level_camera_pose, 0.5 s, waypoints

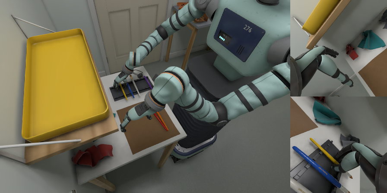R -124 683 570, 0 100 0, -91 0 -41, 21, tips 13 22 105, 18 56 106, 3 56 106. L -15 464 229, 0 100 0, 92 0 40, 81, tips 13 10 103, 18 -89 104, 3 -90 105. Base. Camera 709, 2 80 59, 100 -3 0
R469671393500600500409500459021t500500500i500500500m500500500 L496616307500600500592500540081t500500500i500500500m500500500 B500500500

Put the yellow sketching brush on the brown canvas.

R469671393500600500409500459000t500509500i500489500m500489500
